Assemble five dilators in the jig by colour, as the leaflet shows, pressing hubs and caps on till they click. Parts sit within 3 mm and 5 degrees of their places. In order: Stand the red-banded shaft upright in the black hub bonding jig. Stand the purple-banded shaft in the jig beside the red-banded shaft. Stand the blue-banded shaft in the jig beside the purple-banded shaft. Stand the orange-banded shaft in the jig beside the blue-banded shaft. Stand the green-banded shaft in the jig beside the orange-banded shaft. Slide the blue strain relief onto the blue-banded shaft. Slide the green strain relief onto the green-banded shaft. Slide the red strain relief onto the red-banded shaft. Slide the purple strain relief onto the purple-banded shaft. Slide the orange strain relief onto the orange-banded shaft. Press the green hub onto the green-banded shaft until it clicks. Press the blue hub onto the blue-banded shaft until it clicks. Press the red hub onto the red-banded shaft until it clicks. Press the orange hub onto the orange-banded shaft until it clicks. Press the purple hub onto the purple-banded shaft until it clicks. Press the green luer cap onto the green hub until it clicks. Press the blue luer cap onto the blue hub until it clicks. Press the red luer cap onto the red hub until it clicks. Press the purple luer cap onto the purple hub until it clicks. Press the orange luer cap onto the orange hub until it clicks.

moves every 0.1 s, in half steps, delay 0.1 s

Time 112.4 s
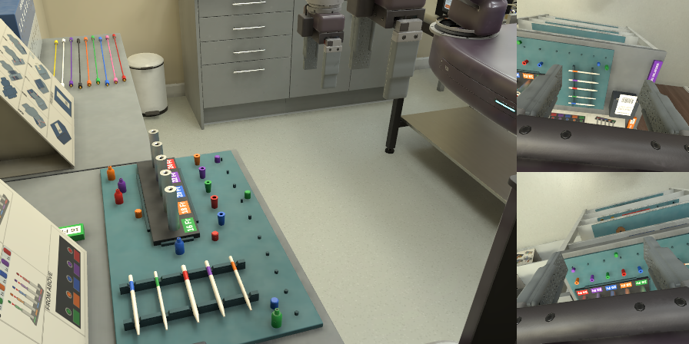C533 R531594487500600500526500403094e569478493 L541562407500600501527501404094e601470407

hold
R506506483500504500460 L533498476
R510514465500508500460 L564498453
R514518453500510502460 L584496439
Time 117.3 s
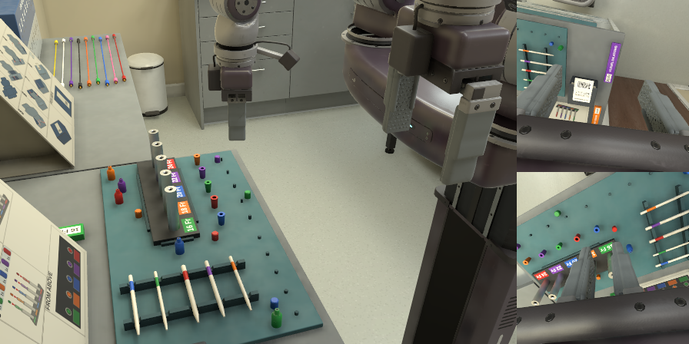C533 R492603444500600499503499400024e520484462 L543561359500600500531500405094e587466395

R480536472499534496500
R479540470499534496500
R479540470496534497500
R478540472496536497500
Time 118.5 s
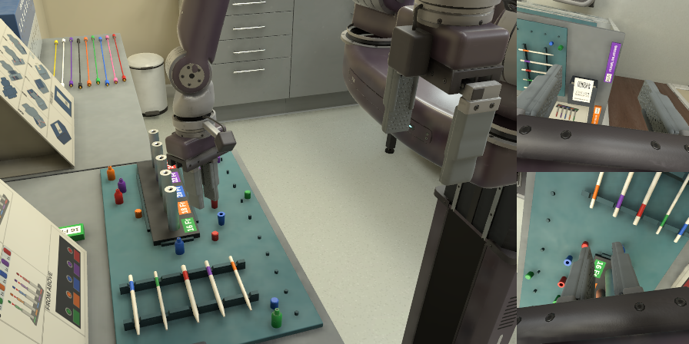C533 R478629425507599491431498427024e501509448 L542561358500600500531500405094e587466395

R479540470496536497500
R479540470496536497500
R478540472496536497500
R480540474496534497500
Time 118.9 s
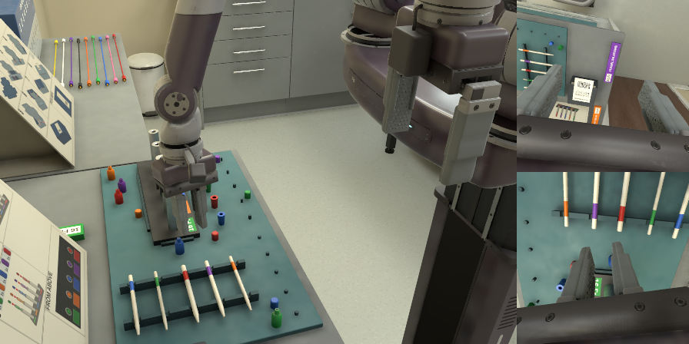C533 R473638419507599487415499448024e497520445 L542561358500600500531500405094e587466395

R485542481496530497500
R491542490496522499500
R498528498498512502500
R500510500
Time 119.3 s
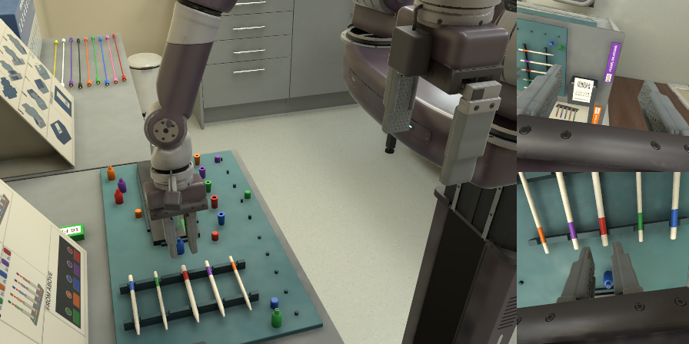C533 R470647414506599484405501468024e494529443 L542561358500600500531500405094e587466395

hold
hold
R502514502
R500532502500502500500
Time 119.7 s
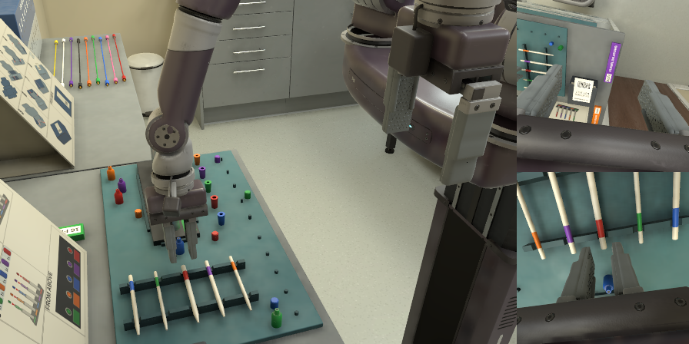C533 R470649414505599484405500469024e494531443 L543561358500600500531500405094e587466395

R500536502
R500528502
R502514502
R502504500
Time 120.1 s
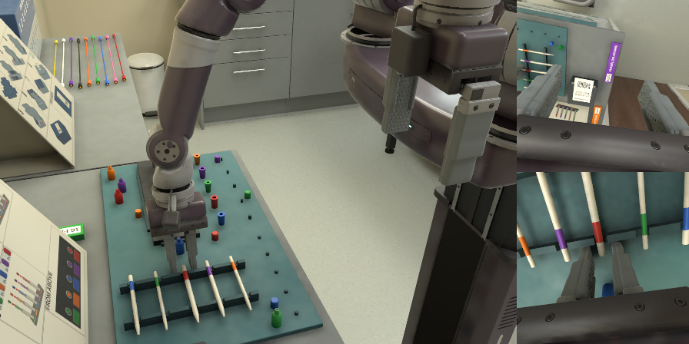C533 R469656414505599484405500470024e493537442 L542561358500600500531500405094e587466395

hold
hold
R502498502498500500476
hold
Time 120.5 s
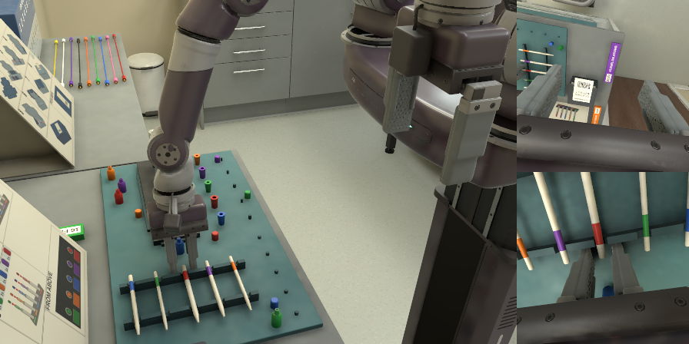C533 R470657414505599484405500470024e493538442 L543561358500600500531500405094e587466395

R502498502500500500500
hold
R502492502
R501466504504494503500
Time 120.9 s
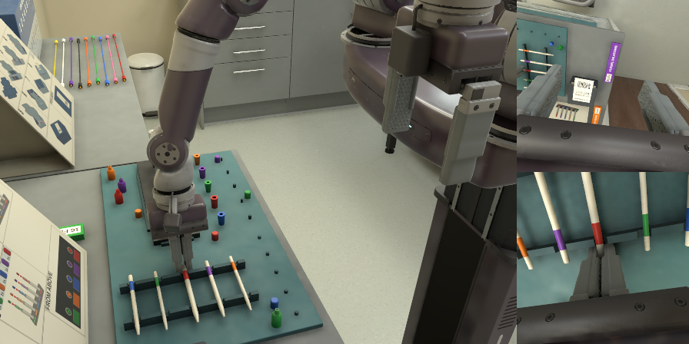C533 R470657414505598483405500470007e493538442 L542561358500600500531500405094e587466395

R499436506507488505500
R498422514515474507500
R496422524521458509500
R490422537516452515500
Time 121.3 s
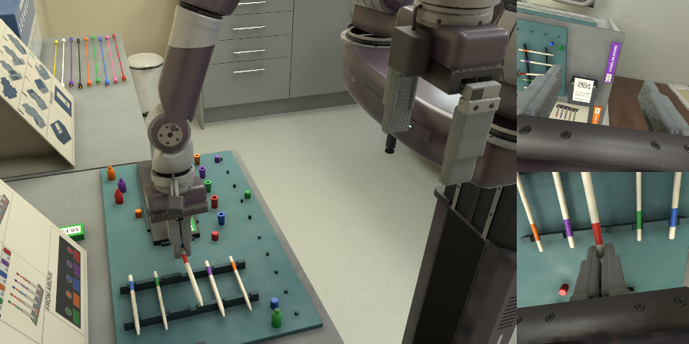C533 R469646416503599489408499460007e495527442 L542561358500600500531500405094e587466395

R484420550507452521500
R480426564497454528500
R476436575493458533500
R473446581492464537500
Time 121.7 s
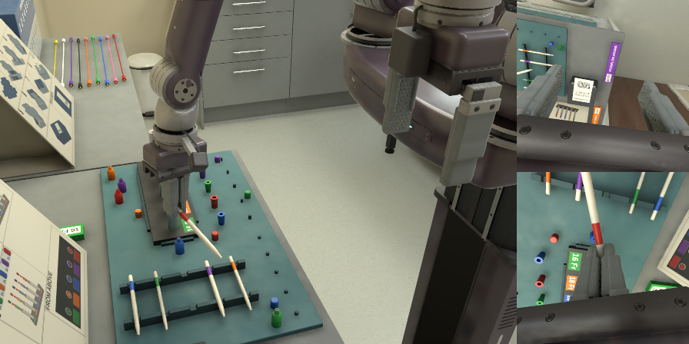C533 R466629425490599493428488431007e499511448 L542562358500600500531500405094e587466395

R470454582495468544500
R470456582498472548500
R468454584504476551500
R470454582510482552500
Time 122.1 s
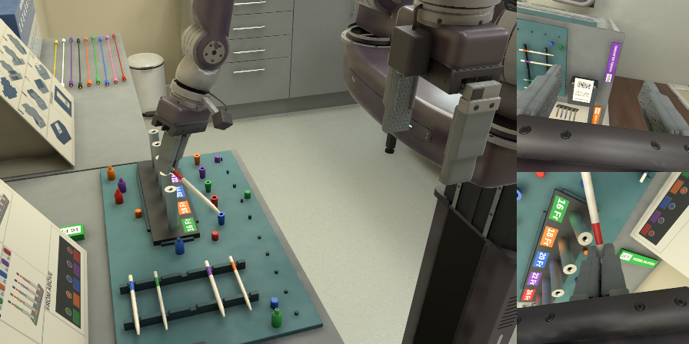C533 R459619442462591483455466418007e502500461 L542561359500600500531500405094e587466395

R471456580512486553500
R471456578516490553500
R471454580520494552500
R472454583526498551500
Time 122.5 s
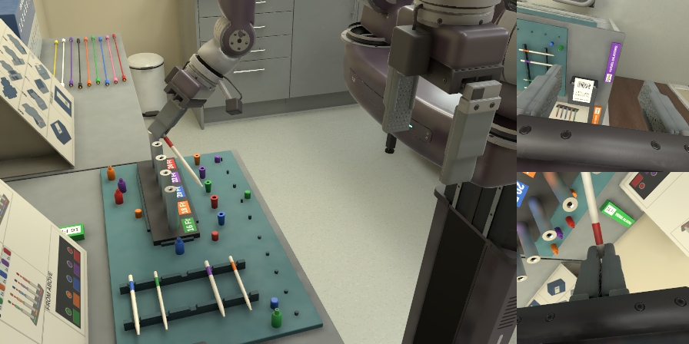C533 R453609459433572482481460410007e503499472 L543561359500600500531500405094e587466395

R474452585528500551500
R474452585530502550500
R473450589535506546500
R474448595540512541500
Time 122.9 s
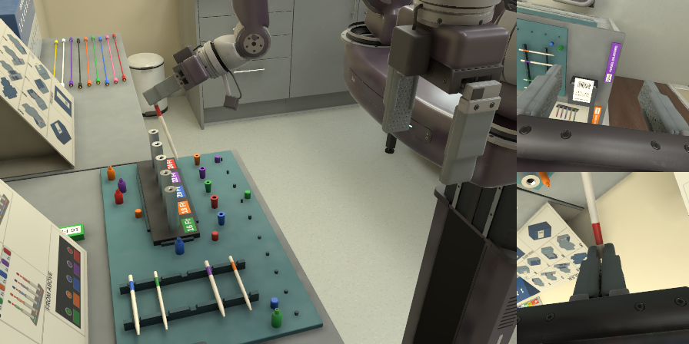C533 R447599476411546492495474404007e502504481 L543561359500600500531500405094e587466395

R476452595539514537500
R481484582528514529500
R485516564515514519500
R492530537507510509500
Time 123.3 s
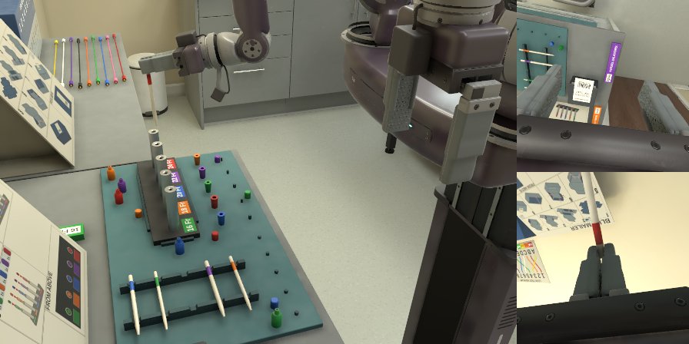C533 R441591495403521508491497400007e500510490 L543561359500600500531500405094e587466395

R498530514
R502526502
R504522499
R504514501
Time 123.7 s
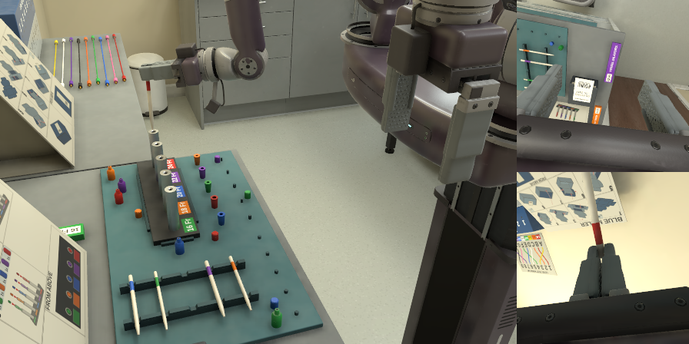C533 R440598500402517513487499401007e496519493 L542561359500600500531500405094e587466395

hold
R502500500
hold
hold
hold
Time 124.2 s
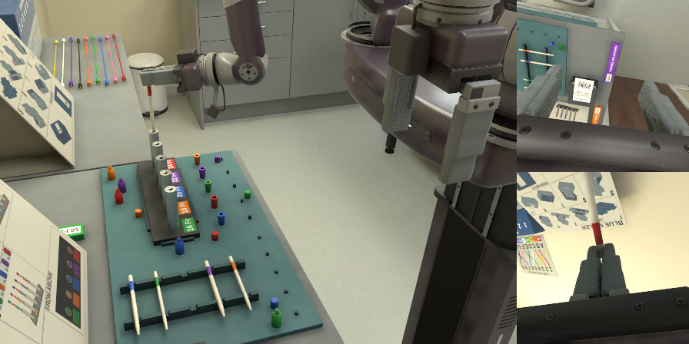C533 R440600500402517513487499401007e496521493 L542561359500600500531500405094e587466395

hold
R500498498
hold
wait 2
R502530500
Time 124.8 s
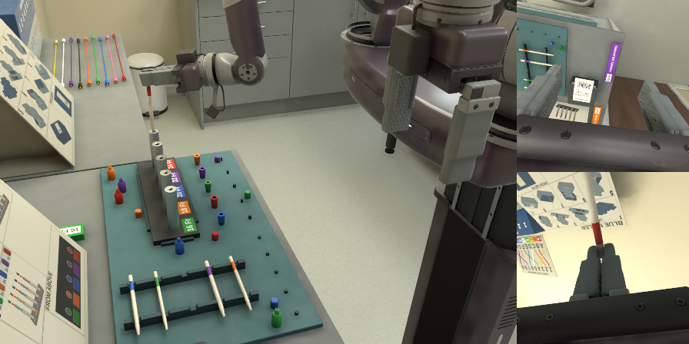C533 R440600500402517513487499401007e496521492 L542561359500600500531500405094e587466395

R502564500
R502582500
R502580500500500500500
R504564501
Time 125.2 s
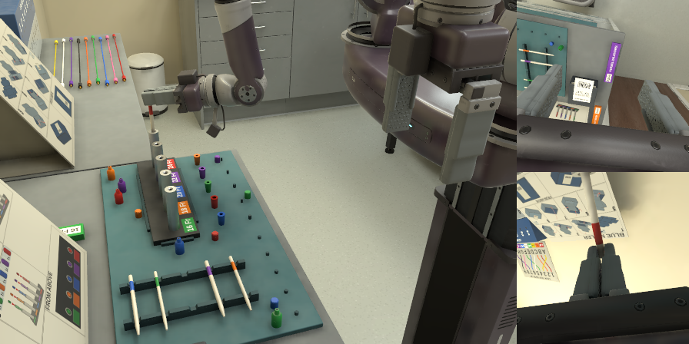C533 R440613500402516513487499401007e493533493 L542561359500600500531500405094e587466395

R504544499
R504522499
hold
hold
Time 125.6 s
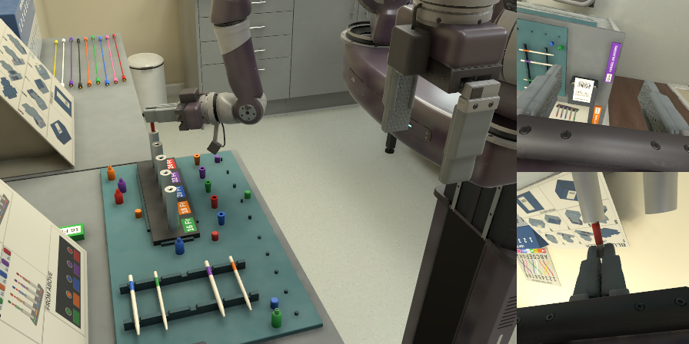C533 R440621500402516513487499401007e492543493 L542561359500600500531500405094e587466395

hold
R502500500500500498517
hold
hold
hold
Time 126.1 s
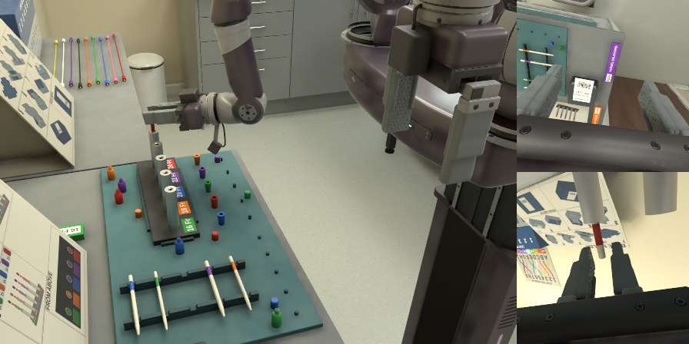C533 R440622500402517513487499401023e492543493 L542561359500600500531500405094e587466395

R502492498
R505462497498500498500
R508434491495498493500
R516440462483494483500
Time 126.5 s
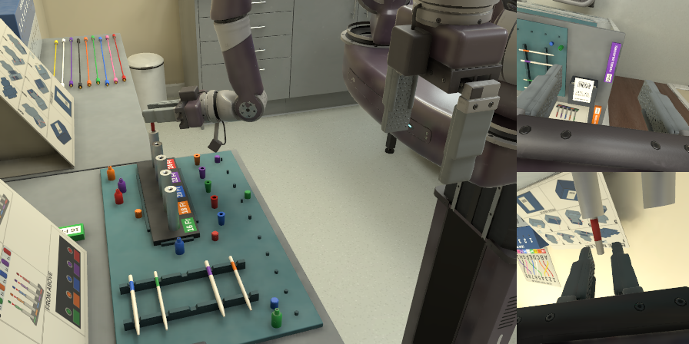C533 R440619499402518513487499401024e492540493 L542561359500600500531500405094e587466395

R527464433468492472500
R534492418461492465500
R536514415462494461500
R536526417464496458500
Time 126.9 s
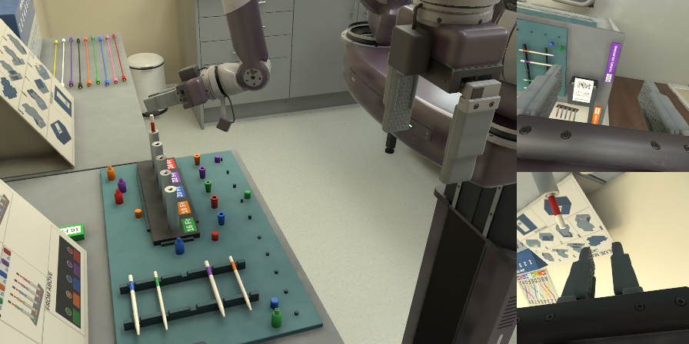C533 R445611488407537503490481402024e495520486 L543561359500600500531500405094e587466395

R535528421467498456500
R539528423469502452500
R541526424474504449500
R541524426478508448500
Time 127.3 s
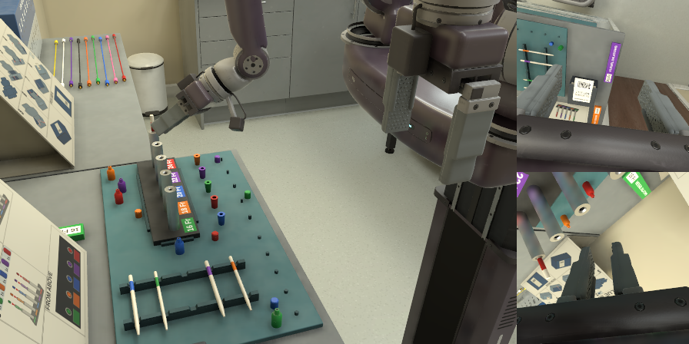C533 R452617470423563490481463409024e498511476 L542561359500600500531500405094e587466395

R542524426480512446500
R542524426484514447500
R542524426490518448500
R542522426496522449500
